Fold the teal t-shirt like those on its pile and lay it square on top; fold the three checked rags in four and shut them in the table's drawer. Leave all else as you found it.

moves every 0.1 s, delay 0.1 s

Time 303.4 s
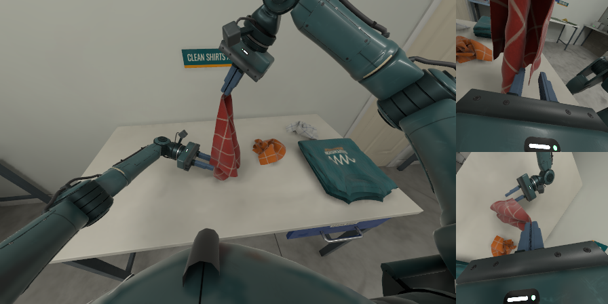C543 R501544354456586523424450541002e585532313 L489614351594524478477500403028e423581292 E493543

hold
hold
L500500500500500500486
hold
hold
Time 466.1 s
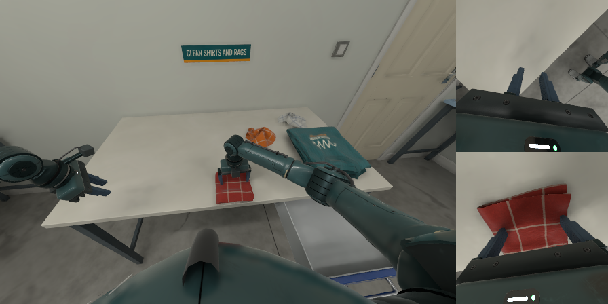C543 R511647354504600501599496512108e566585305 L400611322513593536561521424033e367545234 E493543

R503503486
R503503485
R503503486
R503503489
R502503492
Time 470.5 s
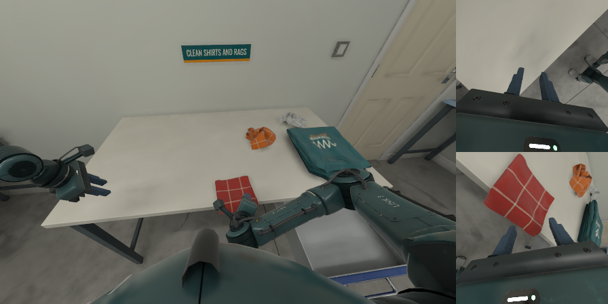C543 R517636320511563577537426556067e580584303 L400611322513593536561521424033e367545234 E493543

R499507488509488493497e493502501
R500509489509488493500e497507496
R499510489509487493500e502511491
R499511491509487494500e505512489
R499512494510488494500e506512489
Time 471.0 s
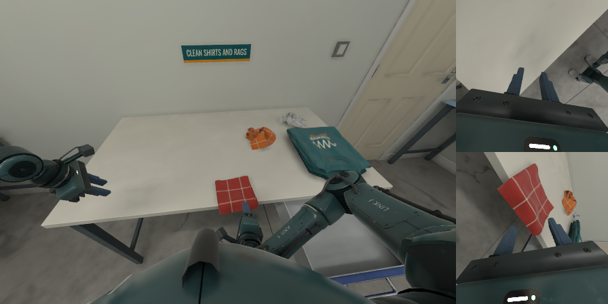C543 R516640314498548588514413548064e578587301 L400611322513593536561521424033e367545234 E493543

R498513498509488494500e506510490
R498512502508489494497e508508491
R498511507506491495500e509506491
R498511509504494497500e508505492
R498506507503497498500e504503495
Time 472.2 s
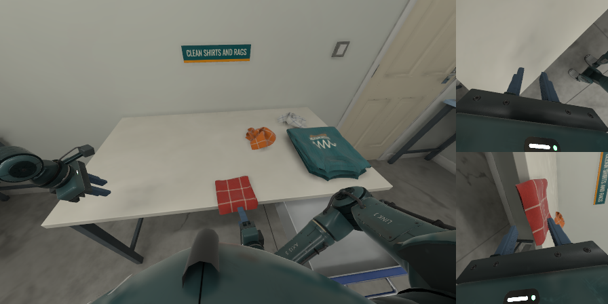C543 R515648316482533593493406532061e583593295 L400611322513593536561521424033e367545234 E493543

R499503511
R498503513
R497501515
R497500516
R497499516
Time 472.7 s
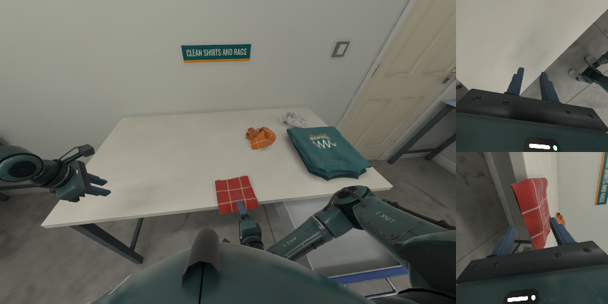C543 R514649322482533593493406532070e583592295 L400611322513593536561521423033e367545234 E493543

R497500514
R498500511
R499500509
R499500505
hold
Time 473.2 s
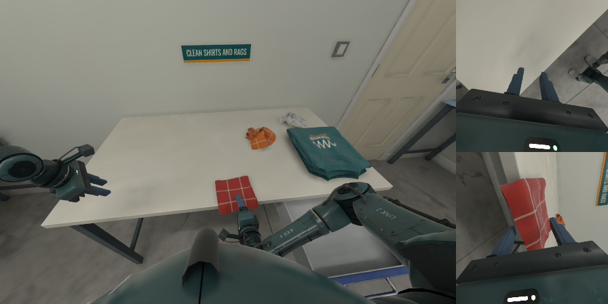C543 R513649328482533593493406532070e583590297 L400611322513593536561521424033e367545234 E493543

hold
hold
R500498499499499501486
R500496498498499501472
R500497497
R500499497500500500470
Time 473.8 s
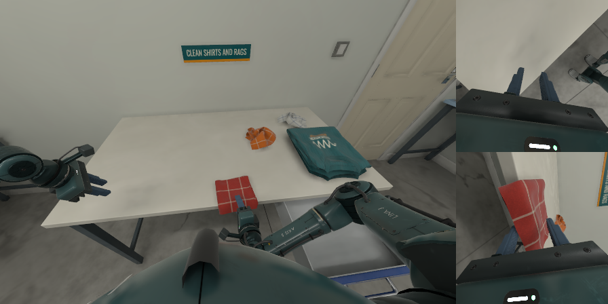C543 R513648328481534592493406534053e584589297 L400611322513593536561521424033e367545234 E493543

R501499497
R501499497500500500475
R501499498
R500499498500500500490
R500499498500500500493
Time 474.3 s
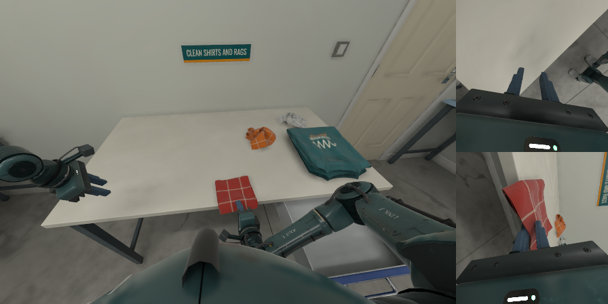C543 R513647327481534592493406534015e584590297 L400611322513593536561521424033e367545234 E493543

R500499498500500500494
hold
hold
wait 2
R500495501499500500500e501494504
R500489502497500500500e503490507
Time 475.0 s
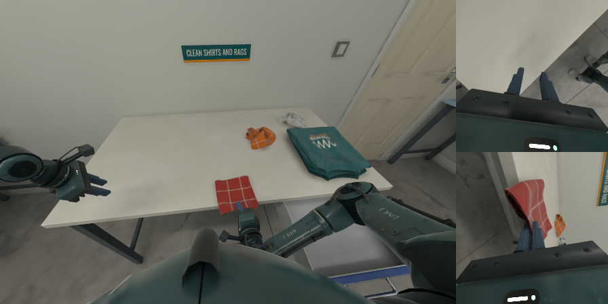C543 R513647326481534592493406534005e584590297 L400611322513593536561521424033e367545234 E493543

R499482503496500499500
R499478505495500499500
R500476507494500499500
R501476508493500498500
R501475510493501498500
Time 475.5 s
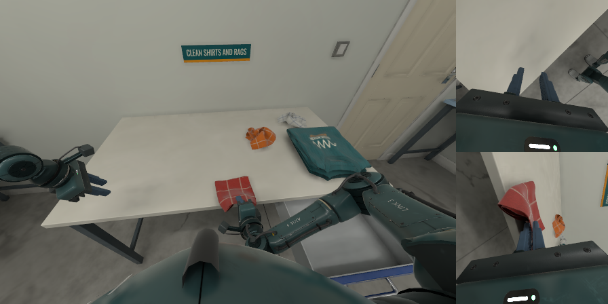C543 R513637328482542589492409541005e588583300 L400611322513593536561521423033e367545234 E493543

R502474512493502499500e507477509
R503475515493502499500
R503476516493502499500
R503478516493502499500
R504478516493502498500
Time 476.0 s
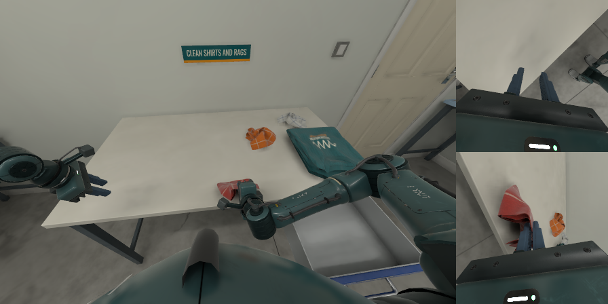C543 R514626334485553584491415552005e592572304 L400611322513593536561521424033e367545234 E493543

R505479514493503499500
R507481511493505499500
R512483509493508499500
R517484508493509500500e507484501
R521486507493509500500
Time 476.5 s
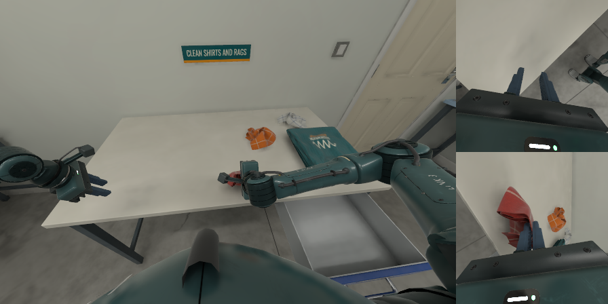C543 R518614342493565576495424564005e595563306 L400611322513593536561521424033e367545234 E493543

R523488505494509500500
R520492503496507499500
R515495502497505499500
R508497502
hold
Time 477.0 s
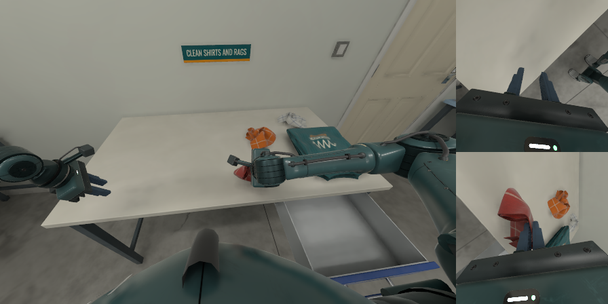C543 R528608344503572570504430571005e600557304 L400611322513593536561521423033e367545234 E493543

hold
hold
hold
hold
hold
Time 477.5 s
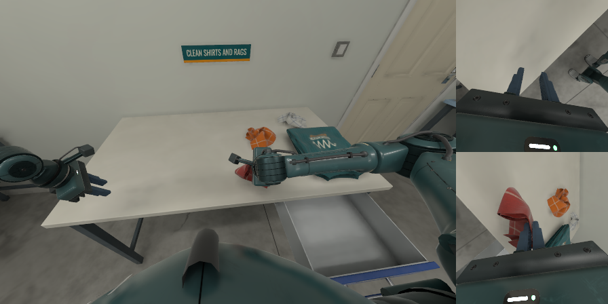C543 R529608345504572570504430572005e601557304 L400611322513593536561521424033e367545234 E493543

hold
hold
hold
hold
hold
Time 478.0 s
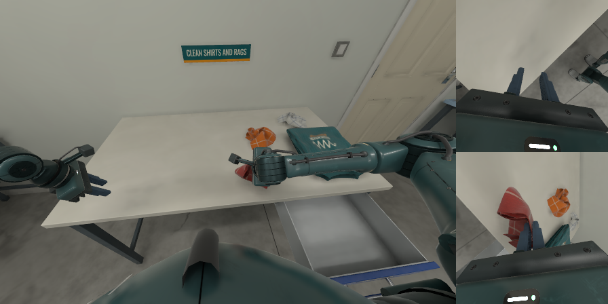C543 R529608345504572570504430572005e601557304 L400611322513593536561521424033e367545234 E493543

hold
hold
hold
hold
hold
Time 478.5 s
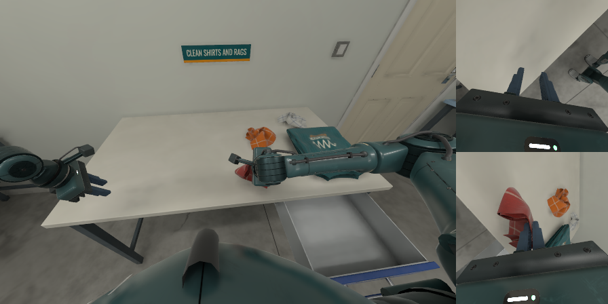C543 R529608345504572570504430572005e601557304 L400611322513593536561521424033e367545234 E493543

R506499499498503501500
R513498497497506501500
R520498496496509502500
R524498494495511502500
R528498492495512502500
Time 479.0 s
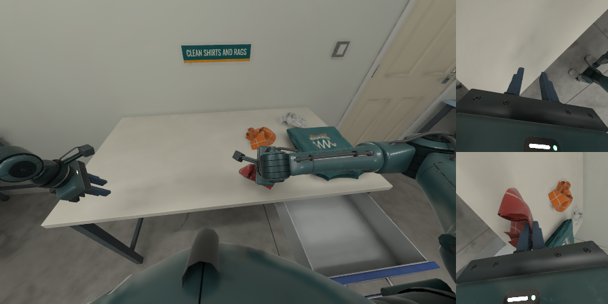C543 R534608344508574566511433574005e603556302 L400611322513593536561521424033e367545234 E493543

R529498491494513503500
R529498490494514503500
R528499489494514503500e514492488
R527500488494514502500e514494488
R526500488493514502500e513495488
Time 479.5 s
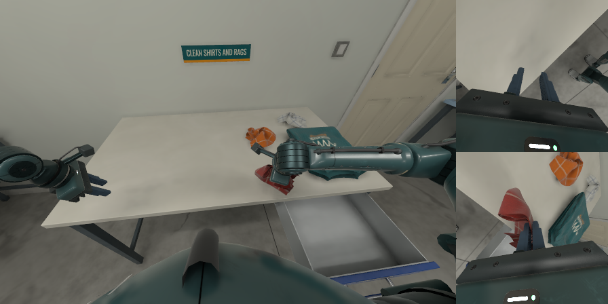C543 R547607339517581557530441575005e612554296 L400611322513593536561521424033e367545234 E493543

R525500487493513503500
R524499487494514503500
R523501486494514502500
R522501486494514502500
R521500486494513503500
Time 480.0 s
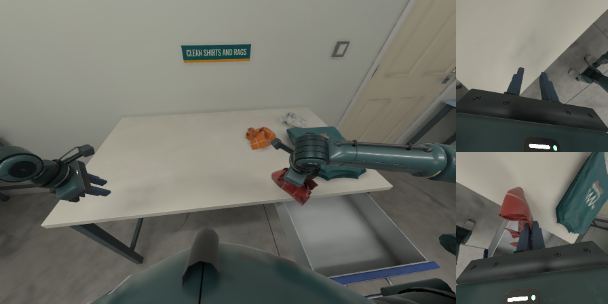C543 R562607331526588540553453570005e619552288 L400611322513593536561521424033e367545234 E493543

R520501485494513503500
R520502484495514504500
R519502482496514505500
R519504479496514506500
R518505477496514506500
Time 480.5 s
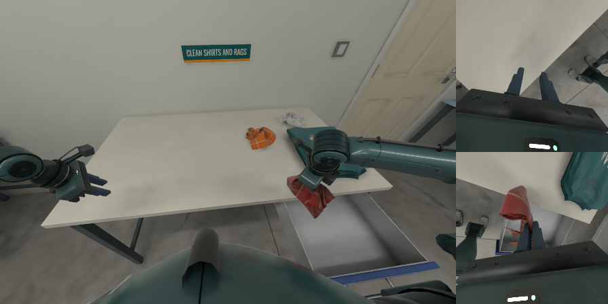C543 R572607323528593524573463558005e625550279 L400611322513593536561521424033e367545234 E493543

R517506477497514506500
R516507476497514505500
R513508477496514505500
R511509479496514506500
R509510482496513506500
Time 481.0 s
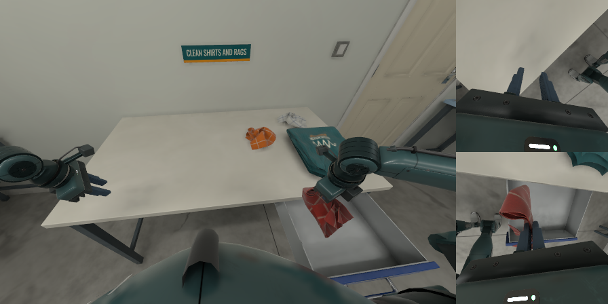C543 R581611310522597512589475539005e632547265 L400611322513593536561521424033e367545234 E493543

R506511486497512505500
R504515489498509505500
R502519491499506505500
R502525492499505504500
R501530493499505504500
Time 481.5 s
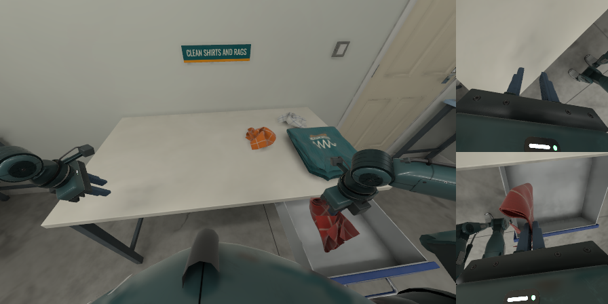C543 R584618303514599504596485522005e634545257 L400611322513593536561521424033e367545234 E493543

R500536494499504505500 L500500500
R500540495499504505500
R500541496499504504500
R500538497500504503500
R499532498500503503500
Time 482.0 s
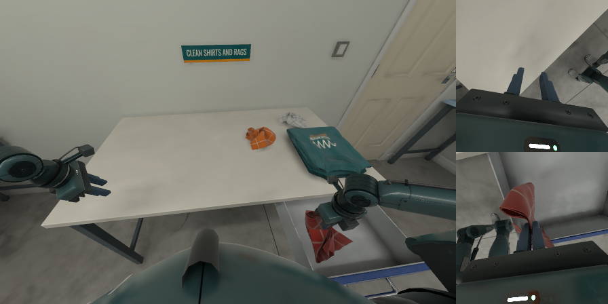C543 R585637300507600501599493514005e633549258 L400611322513593536561521424033e367545234 E493543

R499524499500502503500
R500512500
R500504500
hold
hold
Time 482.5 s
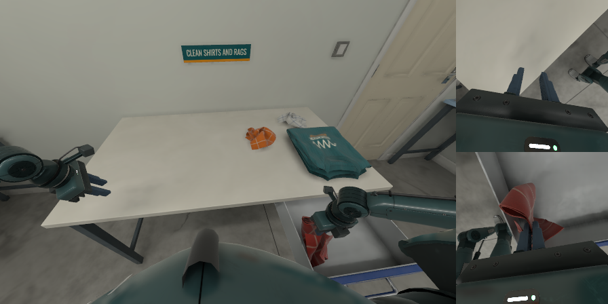C543 R584648299503600501599497511005e632552261 L400611322513593536561521424033e367545234 E493543

hold
hold
hold
hold
hold
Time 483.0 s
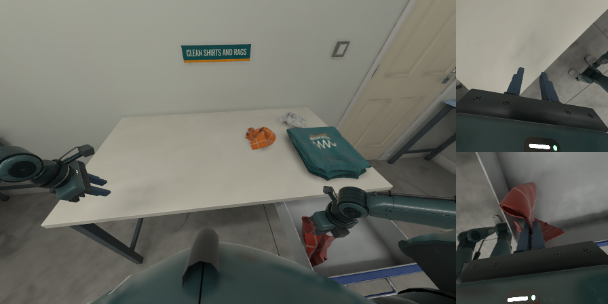C543 R584648299503600501599497512005e632552261 L400611322513593536561521424033e367545234 E493543

hold
hold
hold
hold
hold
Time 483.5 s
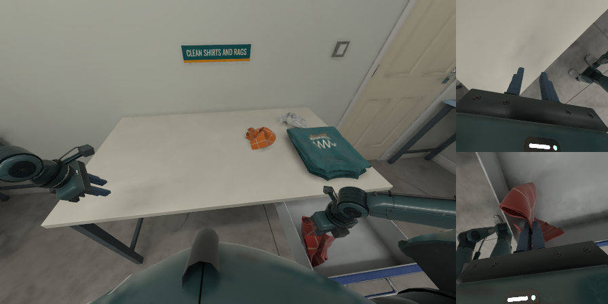C543 R584648299503600501599497512005e633552261 L400611322513593536561521424033e367545234 E493543

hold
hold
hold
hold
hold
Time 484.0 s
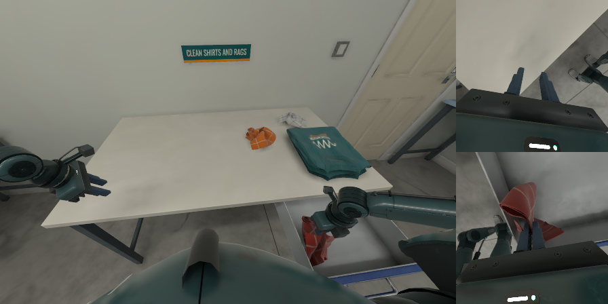C543 R584648299503600501599497511005e633552261 L400611322513593536561521424033e367545234 E493543

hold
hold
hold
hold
R502500500500500497500
R505500501501500493500
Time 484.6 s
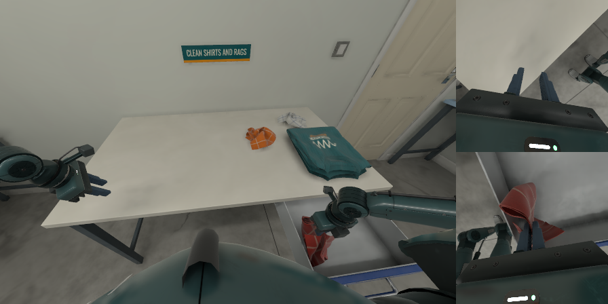C543 R584648299503600501599497511005e633552261 L400611322513593536561521424033e367545234 E493543

R508500502501500490500
R510500502501501487500e496505512
R512500502502500485500e495505514
R513499502502500484500
R513499502502500484500
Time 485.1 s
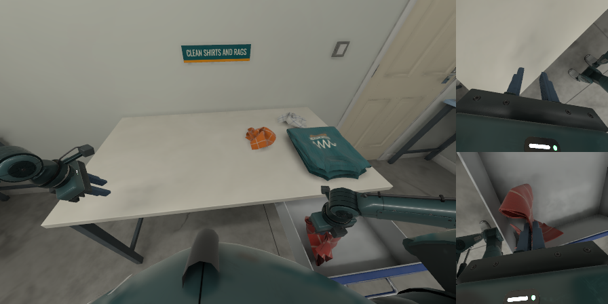C543 R589648300522597503597477511005e631554266 L400611322513593536561521424033e367545234 E493543

R512499502502500484500
R512499502502500483500
R513499502502500483500
R513499502502500483500
R512498502502500484500
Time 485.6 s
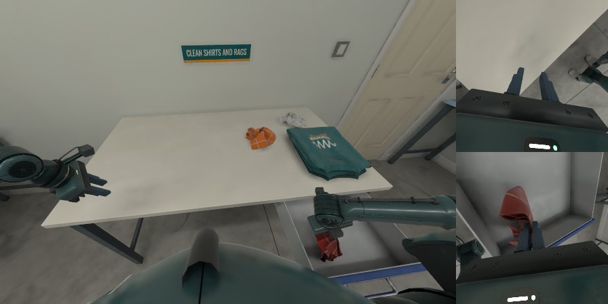C543 R595648301548588506587452510005e626560273 L400611322513593536561521424033e367545234 E493543

R511497503502500484500
R512497503502500483500
R511498502502500483500
R511498502502500484500
R511498502502500485500
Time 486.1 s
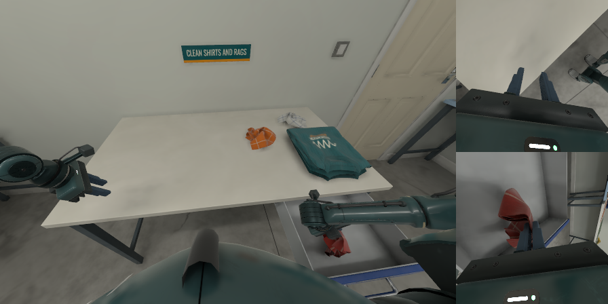C543 R602646302574567509566426507005e621567280 L400611322513593536561521424033e367545234 E493543

R510497502502500486500
R507498501501500488500e490507509
R505498501501500491500
hold
hold
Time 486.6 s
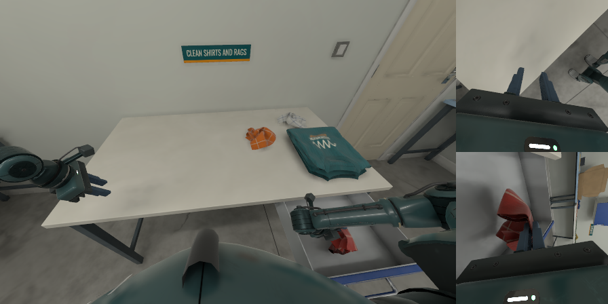C543 R606645303587548511548412505005e615572284 L400611322513593536561521424033e367545234 E493543

hold
hold
hold
hold
hold
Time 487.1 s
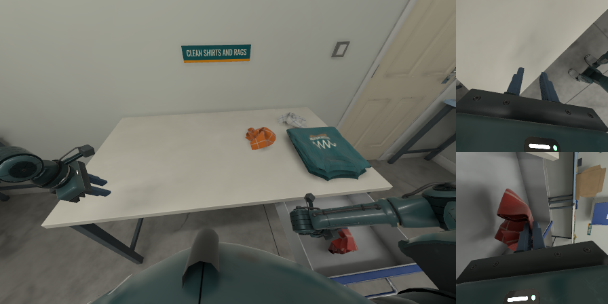C543 R606645303588547511547412505005e615572284 L400611322513593536561521424033e367545234 E493543

hold
hold
hold
hold
hold
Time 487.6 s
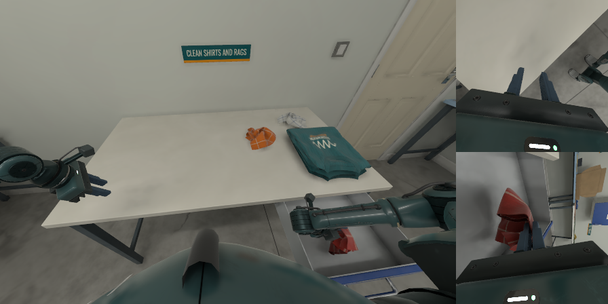C543 R606645303587547511547412505005e615572284 L400611322513593536561521424033e367545234 E493543

hold
hold
hold
hold
R501501500
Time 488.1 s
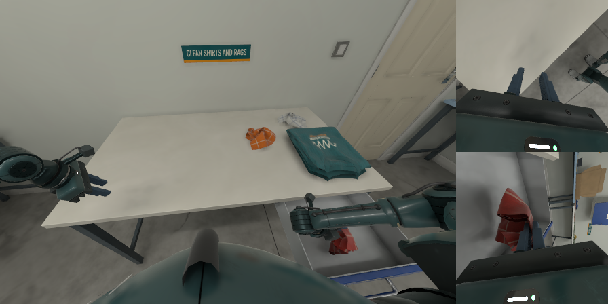C543 R606645303587547511547412505005e615572284 L400611322513593536561521424033e367545234 E493543

R503504500500500501500
R506507500499500502500
R509511501499500503500
R512514502500500504500
R515515502500500505500
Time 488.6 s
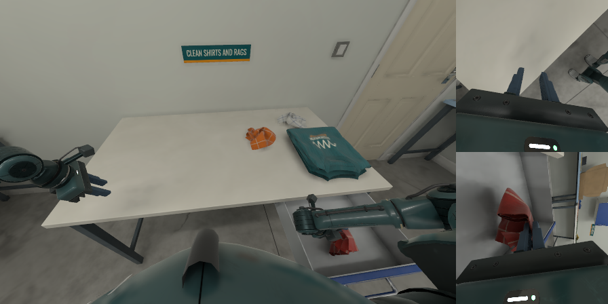C543 R609649304586550510550414506005e616572283 L400611322513593536561521424033e367545234 E493543

R516514502499500506500
R518513502499500506500
R518513502500500507500
R518513502499500507500
R518514503499500507500
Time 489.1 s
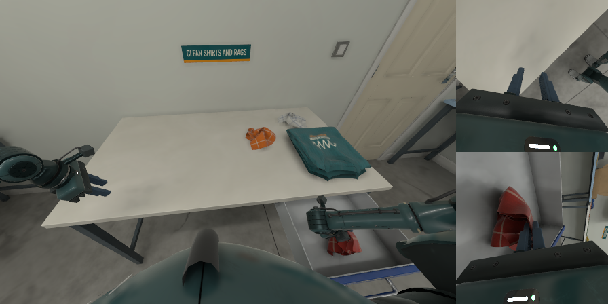C543 R619656305580559510559420506005e621569278 L400611322513593536561521424033e367545234 E493543

R517515503499500508500
R517516502499500509500
R516516502499500509500
R515515502499500509500
R512514502499500510500
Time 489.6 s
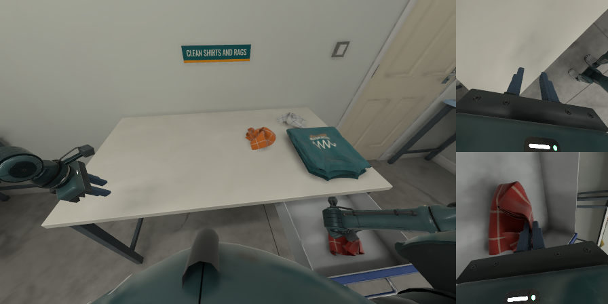C543 R628665306570571508570429508005e624566274 L400611322513593536561521424033e367545234 E493543

R511513501499500512500
R509512501499500513500
R508510501499500513500
R506509501499500512500
R505507501499500512500
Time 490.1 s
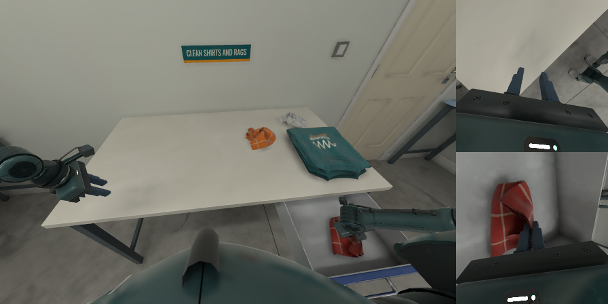C543 R633671306553584506584446509005e627563269 L400611322513593536561521424033e367545234 E493543

R504505501499500510500
R503503500499500507500
R501502500
hold
hold
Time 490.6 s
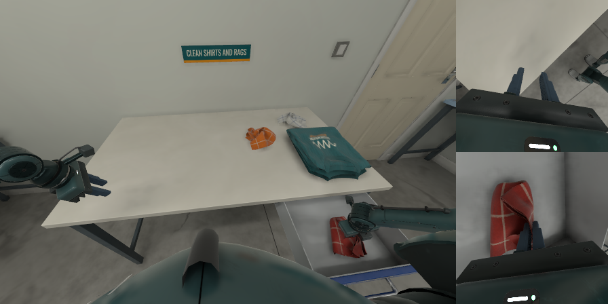C543 R635673306542591505590458510005e629560267 L400611322513593536561521424033e367545234 E493543

hold
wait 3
R500501500500500501500
R502502500500500503500
R505504500499500505500
R507506501499500508500
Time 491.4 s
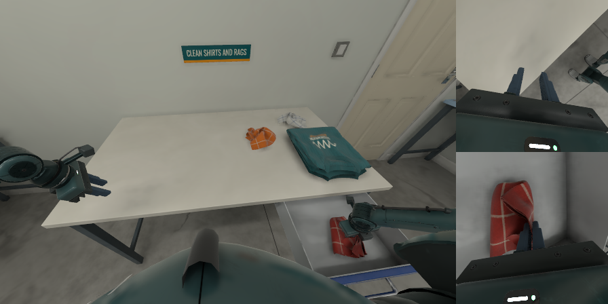C543 R635674306540592505591460510005e629560267 L400611322513593536561521424033e367545234 E493543

R508507501499500511500
R508508501498500513500
R507508501498500514500
R505508502499500514500
R505507501499500514500
